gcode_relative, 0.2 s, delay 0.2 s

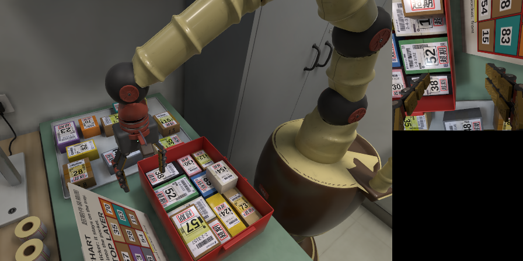R 637 -18 170, -1 1 -100, 98 20 -1, 94. Base. Camera 657 395 672, -28 -71 -65, -94 33 5

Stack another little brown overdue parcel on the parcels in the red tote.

G91 G1 X33.6 Y-32.2 Z-3.5 A-0.4 B-0.3 C-0.5 S94.1
